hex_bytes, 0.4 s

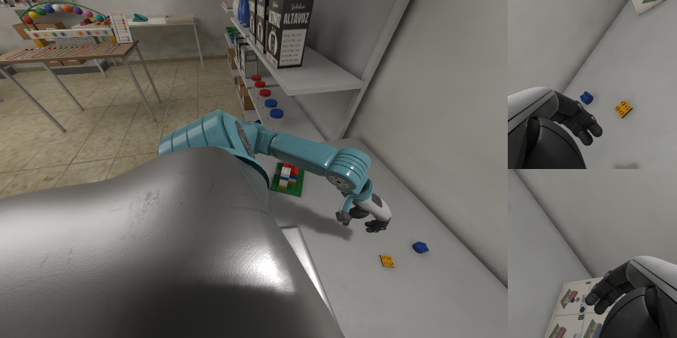R 449 346 -289, 0 100 0, 88 0 48, 51, tips 15 14 124, 21 80 125, 4 79 125. L 293 460 198, 0 100 0, -98 0 19, 45, tips 15 -16 124, 24 -76 125, 7 -77 125. Base. Head 78 49. Camera 583, 0 75 66, 100 0 0

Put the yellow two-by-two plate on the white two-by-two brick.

80080080080080080077A80080080080080080080080080093D42A9997F98057A2884800800800800800800800800800800800800800800
